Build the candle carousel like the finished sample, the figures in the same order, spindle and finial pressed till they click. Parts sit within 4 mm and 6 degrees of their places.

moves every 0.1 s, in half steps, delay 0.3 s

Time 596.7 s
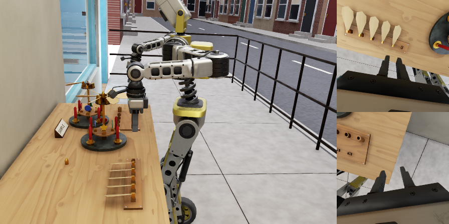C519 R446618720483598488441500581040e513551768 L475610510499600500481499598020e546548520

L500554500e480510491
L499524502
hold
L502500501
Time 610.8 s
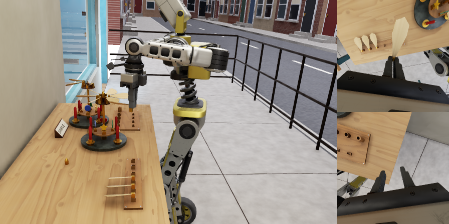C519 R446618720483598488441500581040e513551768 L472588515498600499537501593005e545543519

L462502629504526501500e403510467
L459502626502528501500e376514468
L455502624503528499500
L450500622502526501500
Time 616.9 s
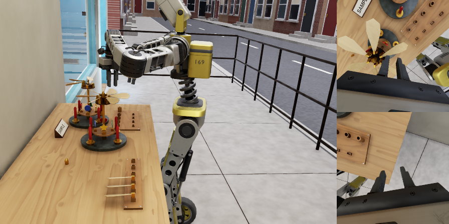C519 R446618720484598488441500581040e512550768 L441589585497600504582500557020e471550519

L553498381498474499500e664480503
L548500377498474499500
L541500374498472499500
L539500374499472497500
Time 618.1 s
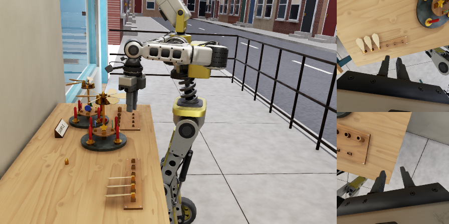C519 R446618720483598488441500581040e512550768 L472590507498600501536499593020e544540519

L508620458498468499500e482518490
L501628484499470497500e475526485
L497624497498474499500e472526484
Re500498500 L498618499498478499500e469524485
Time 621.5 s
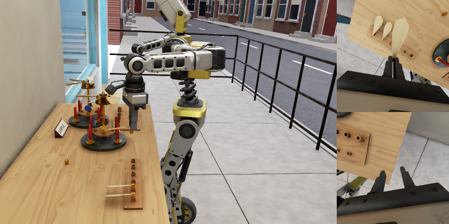C519 R446618720484598488441500581040e512550768 L475596489498600499457500590005e542542518

L415496602500472500500e420508475
L415500600501474503500e408518477
L415500600501474503500
L416500603499472502500
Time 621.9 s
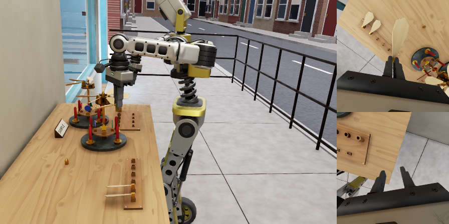C519 R446618720484598488441500581040e512550768 L459586507498600498436500577005e531539513

L420502604500472500500
L425500608500472500500
L431500610499472502500
L436500613499472502500
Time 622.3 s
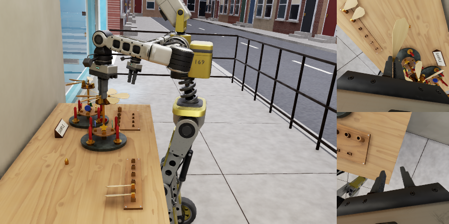C519 R446618720483598488441500581040e512550768 L440586529498600497422500563005e509543509

L441500617499472502500
L449500620500474500500e386516556
L456500622500474500500e396504564
L461500626499474502500e405482569
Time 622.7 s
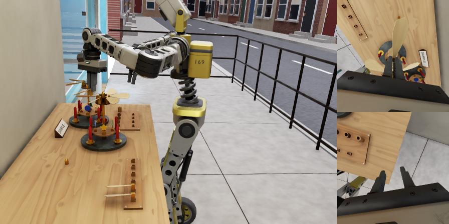C519 R446618720483598488441500581040e512550768 L425586553498600496411500546005e482550514

Re500502500 L463500627499474502500e413466576
L464498625499472502500e420468585
L464500625502472501500e429476592
Re502500501 L464502625502474501500e436472601
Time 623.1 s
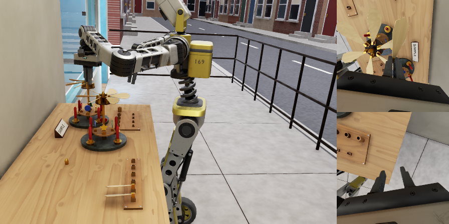C519 R446618720483598488441500581040e512550768 L415586580499600495404500527005e459550528

L464502625500474500500e445478606
L468508620499474502500e454486609
L470522606499474502500
L480536565500482500500
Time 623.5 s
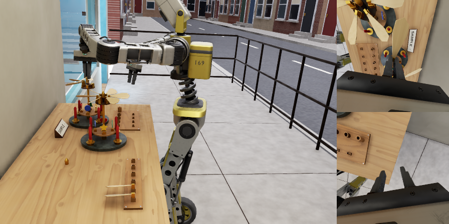C519 R446618720484598488441500581040e513551768 L407586606500600495400500507005e443544548

L495546521502492501500
L500534500502496501500
hold
hold
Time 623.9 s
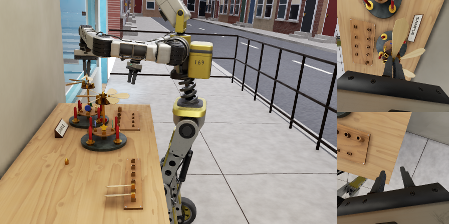C519 R446618720484598488441500581040e512550768 L402589627500600494400500491005e435543568

L500500500500502500500
L501500498
hold
hold
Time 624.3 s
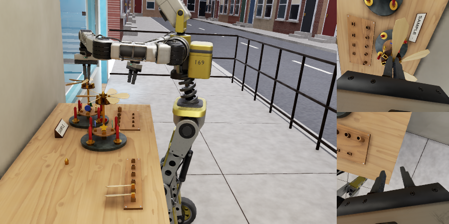C519 R446618720483598488441500581040e513550768 L401594628500600494401500488005e435545568

hold
L501502498
L501506498500498500500
L501510498
L500510500
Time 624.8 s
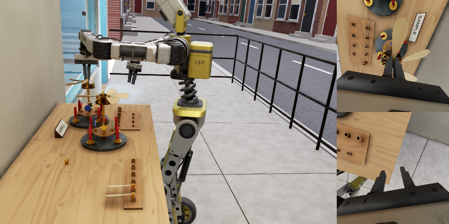C519 R446618720484598488441500581040e513550768 L401594628500600494401500489005e435545568

L500510500501500498500
L500510500
L500512500
L500510500
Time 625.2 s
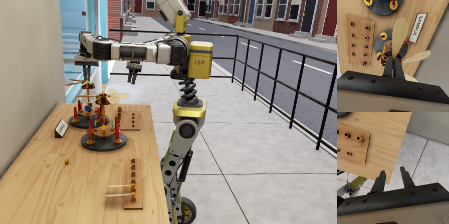C519 R446618720484598488441500581040e513550768 L401596628500600494401500488005e435546567

L500510500
L500510500
L500508500
hold
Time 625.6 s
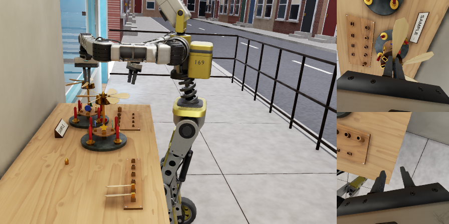C519 R446618720483598488441500581040e513550768 L401599628501600495401501488005e435547567

hold
L500502500500500500510
L500502500500500500505
hold
hold
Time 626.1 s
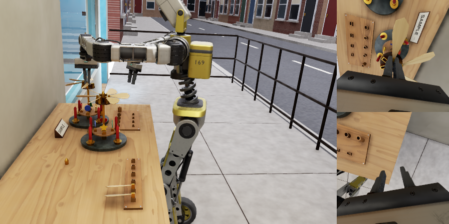C519 R446618720483598488441500581040e513550768 L401600628501600495401500488005e435548567

L500484500
L499458502
L504432493500502500500
L514420477500506500500
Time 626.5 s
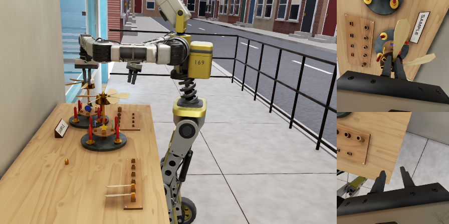C519 R446618720484598488441500581040e513550768 L401600628501600495401500488010e435548567

L529434446500512500510e519462443
L545470412500520500500e534480406
L554498392502524501500
L556506384503526499500
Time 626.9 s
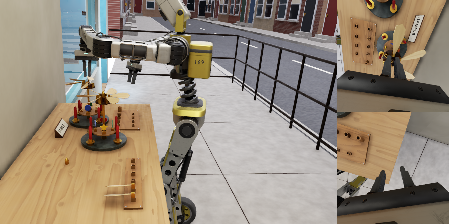C519 R446618720484598488441500581040e513550768 L403587626501600495401500490010e436542566

L556506384501528498500
L558506387499526497500
L558506387500526500500
L558506385500526500500
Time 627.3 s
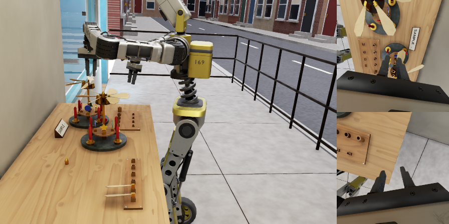C519 R446618720484598488441500581040e512550768 L413584604499600496400499506020e446541543

L556506384501526498500
L556506384499526497500
L558506385499526497500
L558504387501526498500
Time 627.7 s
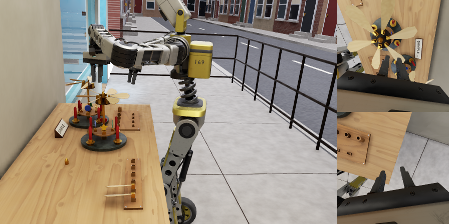C519 R446618720484598488441500581040e512550768 L426585580498600496403499526020e465544523

L558504387501526498500
L556504386500528500500
Re501500498 L556504386500528500500e617514498
L556506384500526500500e605516508
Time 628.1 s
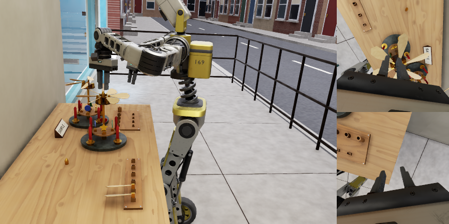C519 R446618720484598488441500581040e512550768 L438586555499600497410500544020e492547511

L558506387500526500500e597510514
L558506387499526497500e583492516
Re500502500 L558504387499528497500e571474520
L556504386498528499500e557476519
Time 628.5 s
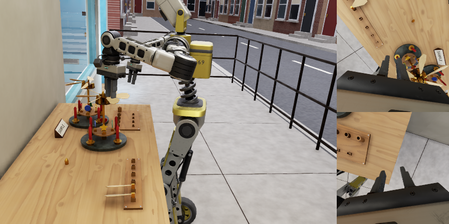C519 R446618720483598488441500581040e512550768 L449587533498600498419499559020e518549510

L556506386498528499500e543488517
L556510386500528500500e532496513
L555522390500530500500e519506506
L551542395500532500500
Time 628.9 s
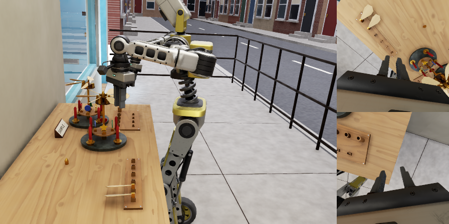C519 R446618720483598488441500581040e512550768 L461588509499600499432500573020e534546514

L544568409499534497500
L534592431499534497500
L519610458498532499500e491524497
L506624481500530500500e487532495
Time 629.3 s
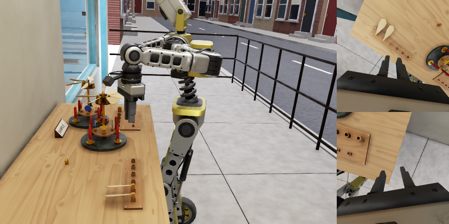C519 R446618720483598488441500581040e512549768 L475593482498600500452499588020e539546516

L499626496500528500500e483530494
L498620499498526499500e475526492
L497602501498520499500e479524495
L497576501500512500500
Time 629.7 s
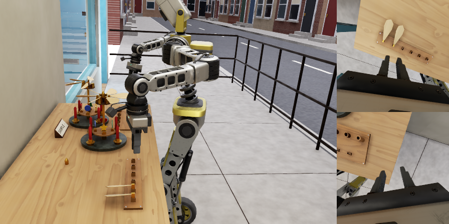C519 R446618720484598488441500581040e513550768 L480612471500600500471500596020e537551515

L499546502
L500518500
hold
L500498500
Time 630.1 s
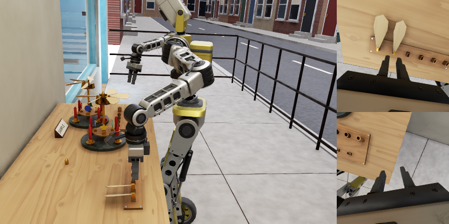C519 R446618720484598488441500581040e512550768 L480638471500600500488500599020e532556513

hold
hold
L501516503499500502500
L501530504
L499530502
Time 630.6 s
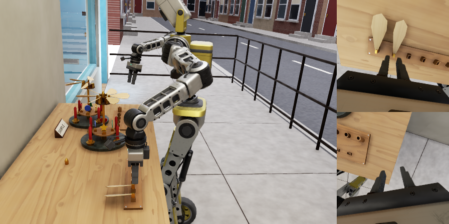C519 R446618720483598488441500581040e512550768 L480640471500600500488500599020e531556513

L497522501
L500512500
L500504500500502500480
hold
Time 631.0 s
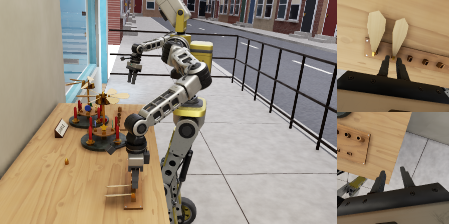C519 R446618720484598488441500581040e512550768 L480645472500600500488500599020e530557513

L500500500500500500500
hold
L500496500
L498476499
L498452499e516490503
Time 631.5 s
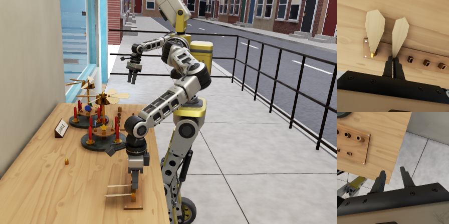C519 R446618720483598488441500581040e512550768 L480646472500600500489500599005e529557513

L497422501e527484507
L500400500e529476508
L500386500e528472510
L499378502e523476508
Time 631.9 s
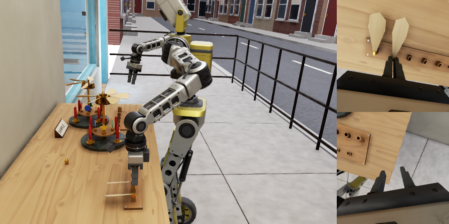C519 R446618720483598488441500581040e512550768 L480641472500600500489500599005e531556513

L496376505501502498500
L491378514501506498500
L476386532500516500500
L460400554502528501500e492488497
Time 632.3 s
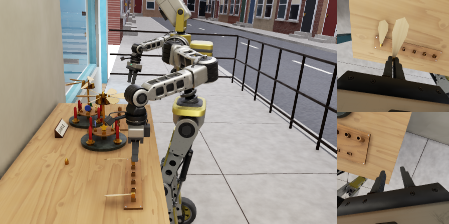C519 R446618720483598488441500581040e512550768 L480617472499600499489500599005e537551515

L445426574502538501500
L434450589502544501500
L428474600502550501500
L427490604502552501500
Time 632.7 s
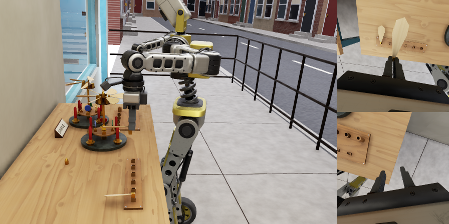C519 R446618720483598488441500581040e512550768 L475593478499600499500501600005e537546515

L427498604502552501500e446506484
L425500601501552503500e438510483
L425500601501552503500e427506486
L427500602502550501500e420504487
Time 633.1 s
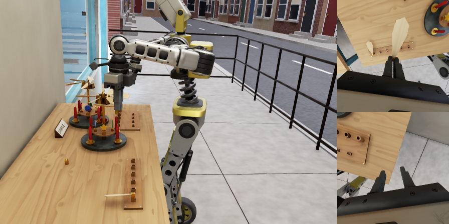C519 R446618720483598488441500581040e512550768 L460586499499600500535500594005e530545513

L430500605502550501500
L432500606502552501500
L436500607502552501500
L439500610502552501500
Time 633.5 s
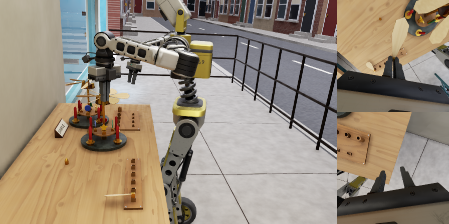C519 R446618720483598488441500581040e512550768 L444586521499600501568500573005e515546509

L444500614501552503500
L450500616501552503500
L458500617502550501500
L462500618503550499500
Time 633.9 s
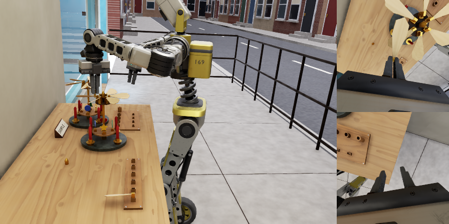C519 R446618720484598488441500581040e512550768 L430586544499600502591500542005e493547511

L466500619502552501500e403498554
L469500622502552501500e407496563
L471500623502550501500e412498573
L471500621502550501500e415500581
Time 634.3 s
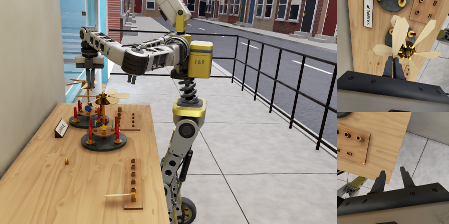C519 R446618720483598488441500581040e512550768 L421586570500600503600500504005e471548519

L471498621502552501500e423498588
Re499498502 L471500621503552499500e433496598
L471502621503550499500
L469504621502550501500
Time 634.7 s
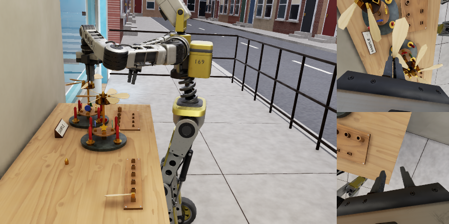C519 R446618720484598488441500581040e512550768 L414586596502600504594500466005e451548535

L473510611502548501500
L478520596502540501500
L487536557502524501500
L496544518
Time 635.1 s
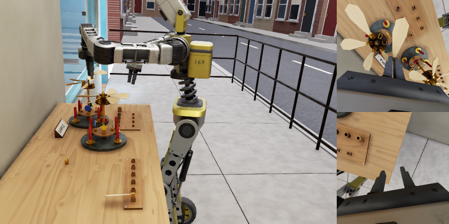C519 R446618720484598488441500581040e512550768 L408586622504600504574499433005e438547558

L499530497
L499512496
hold
hold
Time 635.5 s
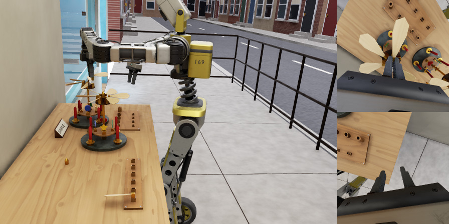C519 R446618720484598488441500581040e512550768 L405593636505600503560500420005e435549570

hold
hold
hold
hold
L500504500500502500500
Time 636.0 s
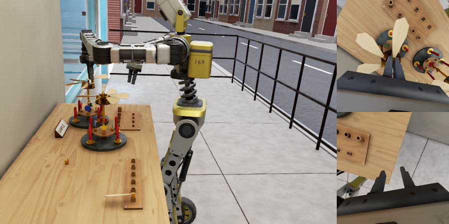C519 R446618720484598488441500581040e512550768 L405594635505600504560500420005e435550570

L500508500
L500510500500502500500
L500510500
L500510500
L500510500
L500510500
